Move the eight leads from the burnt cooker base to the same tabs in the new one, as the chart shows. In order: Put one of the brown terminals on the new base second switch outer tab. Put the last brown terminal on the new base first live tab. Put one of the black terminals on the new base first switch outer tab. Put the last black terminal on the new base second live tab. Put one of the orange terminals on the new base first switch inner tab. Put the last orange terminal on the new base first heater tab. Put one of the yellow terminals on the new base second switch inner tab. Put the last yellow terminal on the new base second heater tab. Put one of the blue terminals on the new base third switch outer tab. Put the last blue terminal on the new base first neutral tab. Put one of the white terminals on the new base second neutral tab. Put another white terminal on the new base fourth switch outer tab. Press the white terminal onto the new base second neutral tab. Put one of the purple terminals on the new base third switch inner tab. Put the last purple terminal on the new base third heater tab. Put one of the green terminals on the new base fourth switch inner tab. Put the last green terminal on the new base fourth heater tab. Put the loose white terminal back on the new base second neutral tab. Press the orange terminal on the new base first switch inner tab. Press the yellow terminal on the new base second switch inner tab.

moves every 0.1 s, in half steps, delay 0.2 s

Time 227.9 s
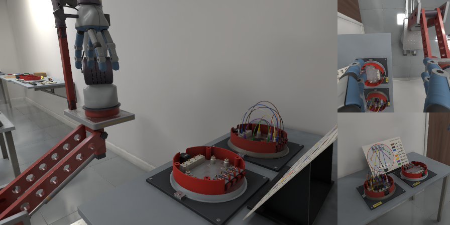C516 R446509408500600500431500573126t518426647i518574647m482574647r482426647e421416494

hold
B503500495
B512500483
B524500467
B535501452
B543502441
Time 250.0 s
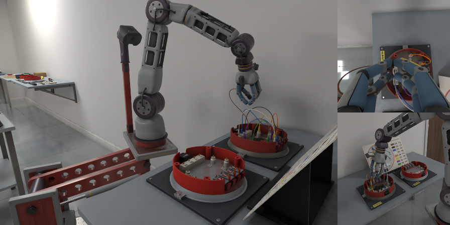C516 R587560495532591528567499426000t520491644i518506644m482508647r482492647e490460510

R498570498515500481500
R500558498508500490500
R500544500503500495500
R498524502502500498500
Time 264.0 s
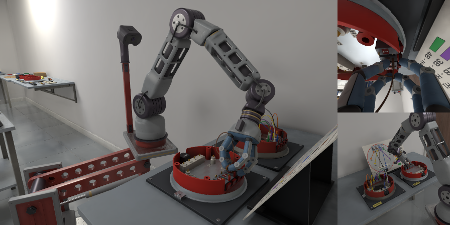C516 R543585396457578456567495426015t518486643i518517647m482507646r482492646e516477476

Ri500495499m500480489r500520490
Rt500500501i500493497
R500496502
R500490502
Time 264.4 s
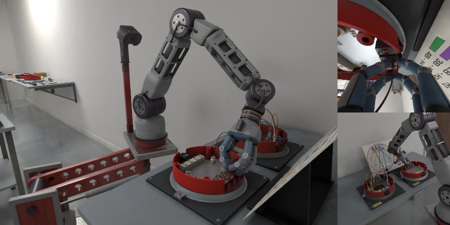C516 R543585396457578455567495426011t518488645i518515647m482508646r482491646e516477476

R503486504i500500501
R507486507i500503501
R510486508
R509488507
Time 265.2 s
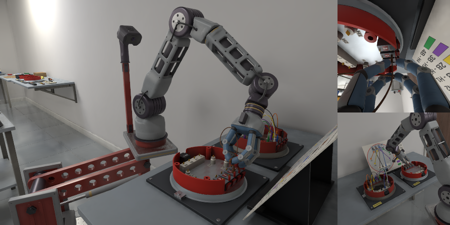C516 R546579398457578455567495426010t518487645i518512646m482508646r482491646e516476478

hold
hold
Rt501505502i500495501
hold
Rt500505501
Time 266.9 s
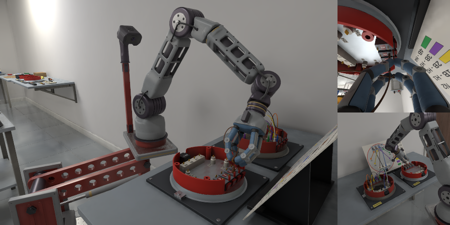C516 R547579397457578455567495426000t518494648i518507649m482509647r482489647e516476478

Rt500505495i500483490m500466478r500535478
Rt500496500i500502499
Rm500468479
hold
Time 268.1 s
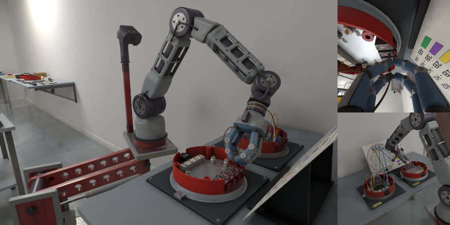C516 R547579397457578455567495426000t518492647i518508646m482507646r482491646e516476478

R497476496519500480500
R495472497522500476500
R496472499524498474500
R496474501526498473500
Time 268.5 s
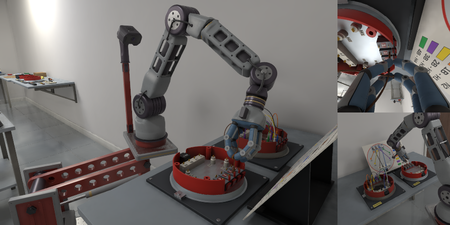C516 R546575397468588466567495425000t518492647i518508646m482507646r482491646e509473479

R492480503526500475500
R489484504524500475500
R487490508524498474500
R486494513526498473500
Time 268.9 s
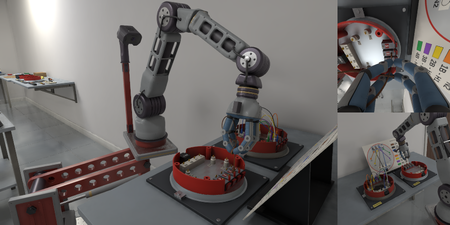C516 R546570398486598483566497425000t518492647i518508646m482507646r482491646e502471478

R482496515526498473500
R481498518524500474500
R479500520524500474500
R479502522526498475500
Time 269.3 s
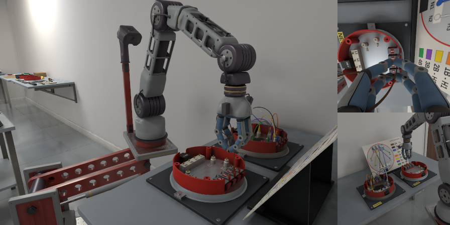C516 R542569402506600502567497426000t518492647i518508646m482507646r482492646e495469477

R479502522526498475500
R481502522524498474500
R479502522524498474500
R479502522526500473500
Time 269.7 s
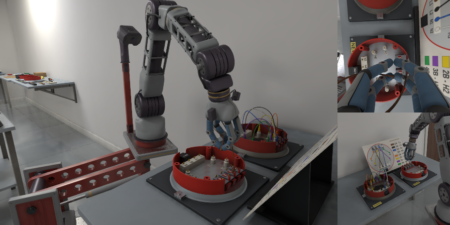C516 R539569407525595520567498426000t518492647i518508646m482507646r482492646e490470474

R479504522526500475500
R478502524524498475500
R473502533519498478500
R465502547515500483500
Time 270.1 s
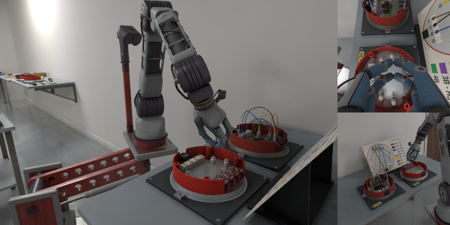C516 R535570413542583537568499426000t518492647i518508646m482507646r482492646e486471469

R456504562510500490500
R452508571
R458520564
R468534550
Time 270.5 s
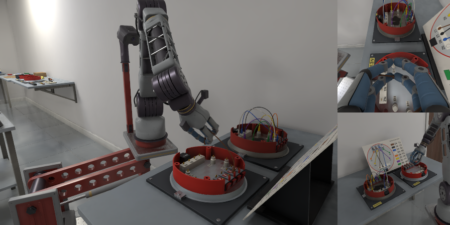C516 R526570426549576543567499426000t518492647i518508646m482507646r482492646e480468474

R481540530
R492536512
R498522502
hold
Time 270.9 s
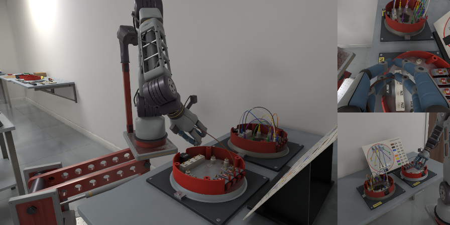C516 R521578433549576544568499426000t518492647i518508646m482507646r482492646e479468475

hold
hold
R507506495502500502500
R515512491
R519516495502500502500
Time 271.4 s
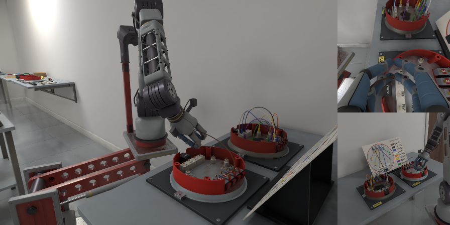C516 R521579433548576544568499426000t518492647i518508646m482507646r482492646e480468474

R519516503
R513516506
R507514505
R502510502
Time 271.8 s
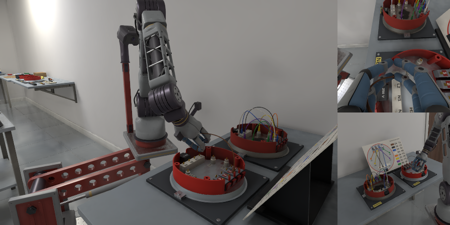C516 R525582432548576545568501426000t518492647i518508646m482507646r482492646e482470471

R500506500
R502504500
R502504500
hold
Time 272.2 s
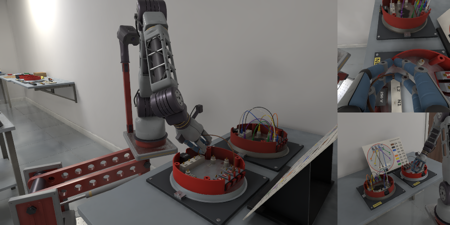C516 R525584433548576545568501426000t518492647i518508646m482507646r482491646e482470470

R498502498
R496502501
R496502503
R499502504
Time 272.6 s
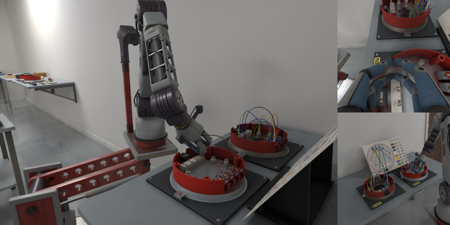C516 R525585433548576545568501426000t518492647i518508646m482507646r482491646e482470470

hold
hold
hold
R500502500
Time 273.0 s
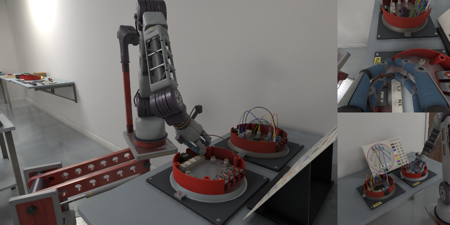C516 R525585433548576544568501426000t518492647i518508646m482507646r482492646e482470471

hold
R502510502
R502520502
R500524502
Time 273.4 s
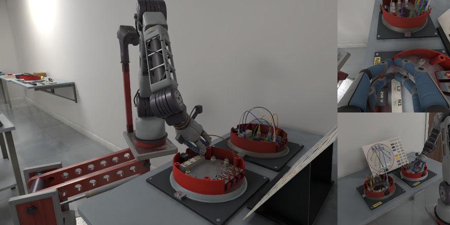C516 R525585433548576544568501426000t518492647i518508646m482507646r482492646e482470470

R500526502
hold
R500520502
hold
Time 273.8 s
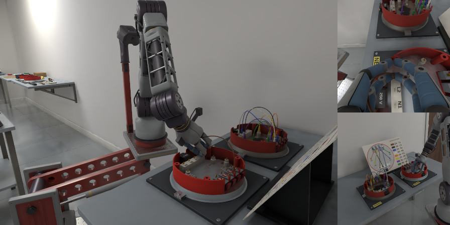C516 R525587433548576544568501426000t518492647i518508646m482507645r482492645e482471469

R500518502
R500510502
R498502500
R498502500
hold
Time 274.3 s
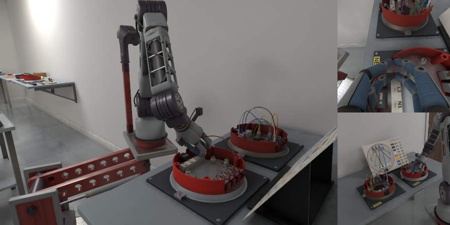C516 R525587433548576544568501426000t518492647i518508646m482507645r482492646e482471469

hold
Rm500487493r500514492
Rm500510500r500488499
Rm500512499r500489498
R500502500m500512499r500489498
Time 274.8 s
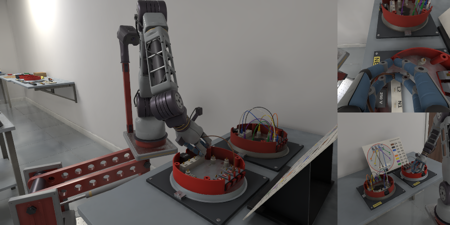C516 R525586433548576545568501426000t518492647i518508646m482508645r482492646e482471469

Rm500506500r500484501
Rm500497501r500481505
Rm500494501r500483506
Rm500494501r500487505
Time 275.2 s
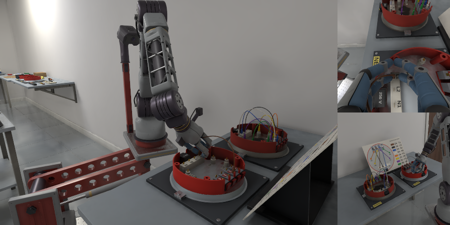C516 R525587432548576545568501426000t518492647i518508646m482519644r482488641e482471469

Rm500496500r500491505
Rr500493505
Rr500494504
Rr500493504
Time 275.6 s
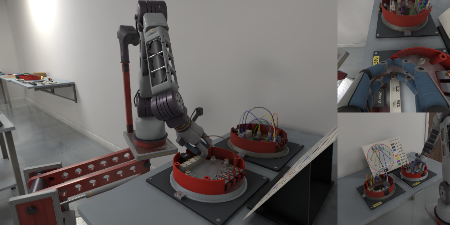C516 R525586432547576545568501427000t518492647i518508646m482513645r482487645e482471469

hold
R498498502r500492502
R500494502502500500500r500492500
R500494502r500492498
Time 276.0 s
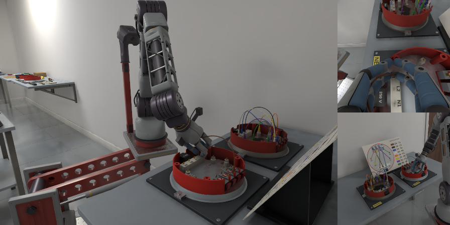C516 R525586432547576545568501427000t518492647i518508646m482513645r482486648e482471469

Rr500491497
R498500502r500492497
Rr500493499
Rm500495501r500498503
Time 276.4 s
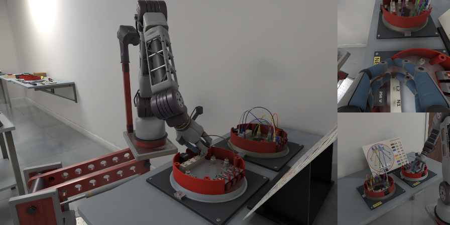C516 R525585432547576545568501427000t518492647i518508646m482513645r482485644e482471469

Rr500511502
Rm500496501
Rr500511501
Rm500498500r500511501
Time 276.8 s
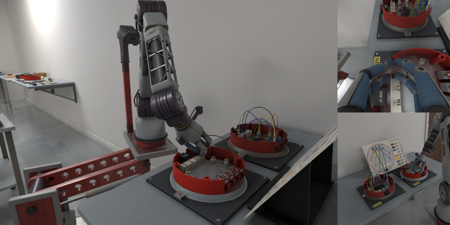C516 R525585432547576545568502427000t518492647i518508646m482509646r482488645e482471469

Rm500496499r500511500
Rm500494498r500511499
Rm500491497r500510497
Rm500488495r500508494
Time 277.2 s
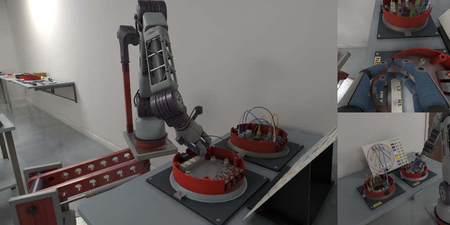C516 R525585433547576545568502427000t518492647i518508646m482511648r482493649e482471470

Rm500486494r500502496
hold
hold
Rm500500499r500502499
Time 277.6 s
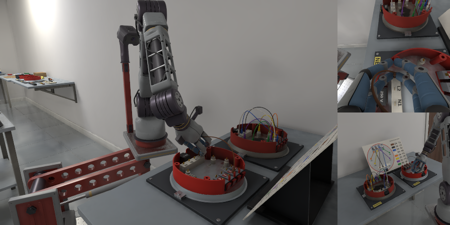C516 R525585433547576545568501427000t518492647i518508646m482508647r482491648e482471469

Rt500502500i500499500m500501500r500502499
Rt500505500i500496500m500500501
Rt500505500i500495500m500499500
Rt500506500i500495500m500499500
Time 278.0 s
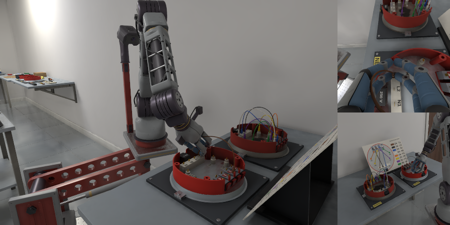C516 R525585433547575545568501427000t518492647i518507646m482509647r482490647e482471469

Rt500506499i500493499m500499499
Rt500507497i500491496m500491497r500508497
Rt501520488i500471483m500472485r500527486
Rt501534476i500454463m500455466r500544467
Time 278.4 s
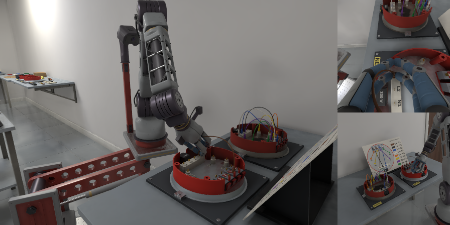C516 R525585433547575545568501427000t518495648i518507649m482510647r482490647e482471469

Rt500542463i500446443m500447446r500553447
Rt500541464r500552448
hold
Rm500448447
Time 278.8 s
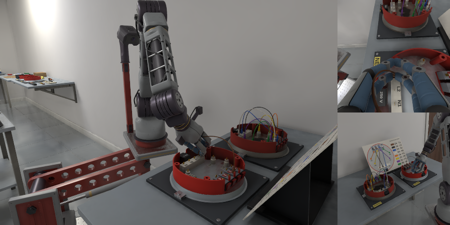C516 R525585433547575545568501427000t518498646i518506647m482507646r482493646e482471469

Rt500539466
hold
Rt500534473i500449452
Rt500498499i500481489
Rt500494501i500502499
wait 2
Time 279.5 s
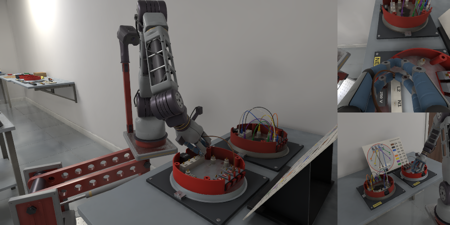C516 R525586433547575545568501427000t518494647i518505647m482507646r482493646e482471469

hold
hold
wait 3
R498500500498506498500
R498500500495512497500
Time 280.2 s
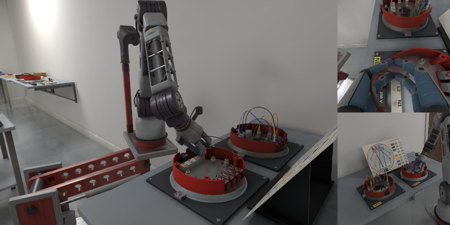C516 R525586433547575545568501427000t518492647i518508647m482507646r482493646e482471469

R500508500
R500516500498504498500
R500520500
R502522502500500500500
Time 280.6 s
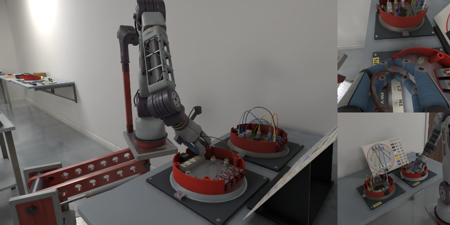C516 R525586433551575541564499423000t518492647i518508647m482507646r482493646e481470471

R502520502
hold
hold
R502518502
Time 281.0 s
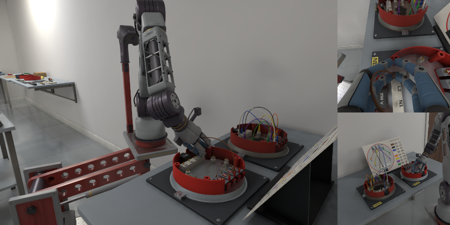C516 R525587433551576541564498423000t518492647i518508647m482507646r482493645e481470470

R500508500
R500500500
R500498500
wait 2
Rm500475484r500523486
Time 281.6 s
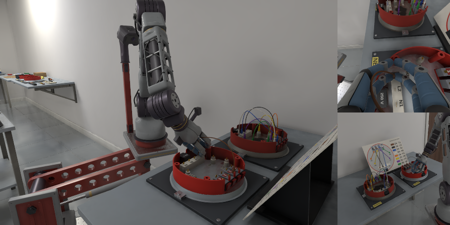C516 R525586433551576541564498423000t518492647i518508647m482507646r482493645e481470471

Rm500511499r500488500
Rr500489499
Rm500511498r500489498
Rm500507501r500487501
Rm500499501r500486503
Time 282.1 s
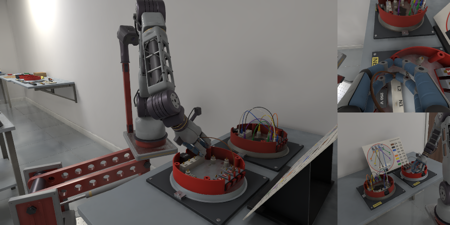C516 R525586432551575541564498423000t518492647i518508647m482514644r482490644e481470470

Rm500496502r500488506
Rm500495501r500494505
Rr500498504
Rr500499504
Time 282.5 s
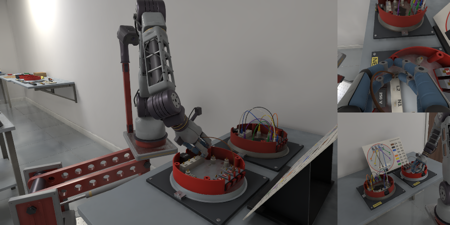C516 R525586432551576541564498423000t518492647i518508647m482516646r482488645e481470470

Rr500499503
Rr500499502
R500500502500500500500r500499499
R500498500502494502500r500499497
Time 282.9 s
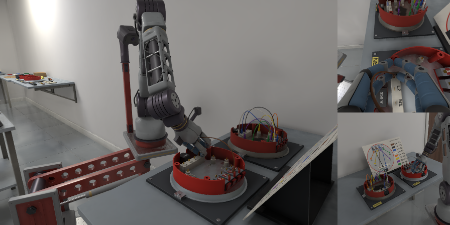C516 R525586432551575541564499423000t518492647i518508647m482514646r482489648e481470471

R502496498505490503500r500494497
R500496498502492502500r500494497
R500498500r500499499
Rr500501501
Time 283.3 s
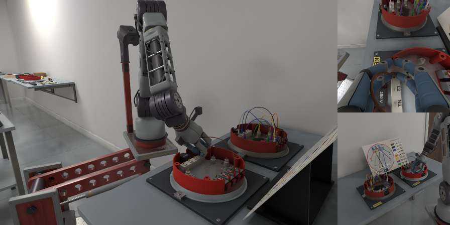C516 R525586432548575545568501426000t518492647i518508647m482514646r482487645e482471469

Rr500503503
Rm500494501r500505503
Rr500506502
Rr500504500
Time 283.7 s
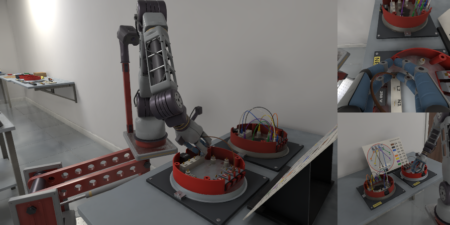C516 R525586432548575545568501427000t518492647i518508647m482513646r482489647e482471469

Rr500504499
Rm500496498r500505497
Rm500494497r500506496
Rm500493496r500507495
Rm500492496r500508495
Rm500491496
Rm500490496r500509496
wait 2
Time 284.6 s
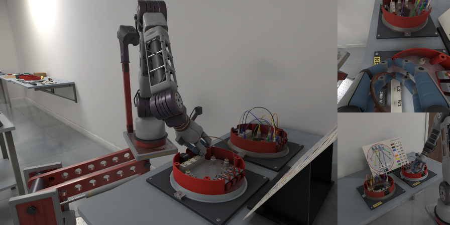C516 R525586432548575545568501427000t518492647i518508647m482509646r482491646e482471469

hold
hold
R498498498
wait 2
Rt500502500i500498500m500501500r500499501
Rt500506500i500495500
hold
Rt500506500i500494500
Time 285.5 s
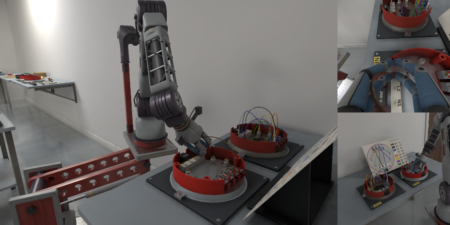C516 R525586432548575545568500427000t518493647i518508647m482510647r482490647e482471469

Ri500492499
Rt500514493i500481490m500483493r500517492
Rt500529481i500461472m500463477r500538476
Rt500541466i500448448m500450455r500551454
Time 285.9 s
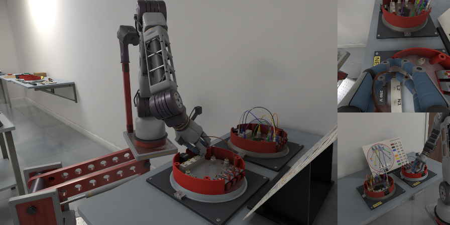C516 R525585432548575545568500427000t518495649i518507649m482510647r482489647e482471469

Rt500542462i500446442m500448449r500552448
Rm500449449
Rt501541464r500551449
Rt501540465m500449450
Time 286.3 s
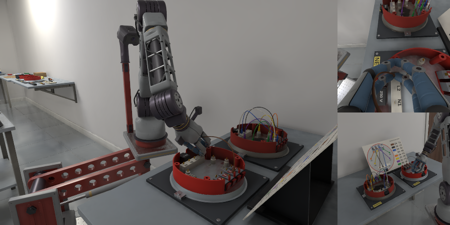C516 R525586432548575545568501427000t518498646i518506648m482507646r482493646e482471469

hold
Rt500529478i500453460
Rt500493501i500489494
Rt500494500i500501499
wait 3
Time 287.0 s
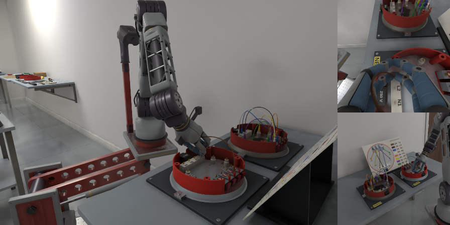C516 R525586432548575545568501427000t518492647i518505647m482507646r482493646e482471469

hold
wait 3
R500500502498502498500
R501502504493504495500
R501508504
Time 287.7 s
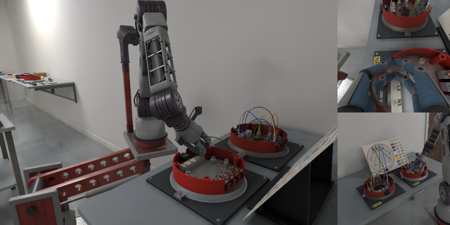C516 R525586432549575544567500426000t518492646i518508647m482507646r482493646e482470470

R503514504
R502520502
R502522502
R502520502
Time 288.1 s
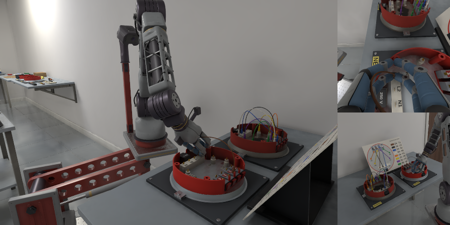C516 R525587433551576542566497425000t518492646i518508647m482507645r482493645e481470470

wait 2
R502518502
R502508502
R500498502
R500496502
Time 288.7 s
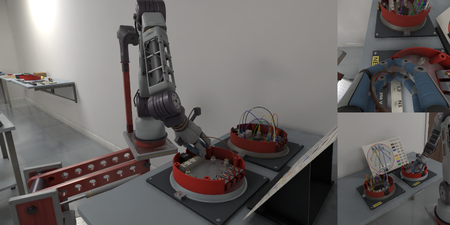C516 R525587433550576541567497425000t518492646i518508647m482507645r482493645e481470471

hold
hold
Rm500477486r500522487
Rm500512500r500484502
Rm500511499r500485502
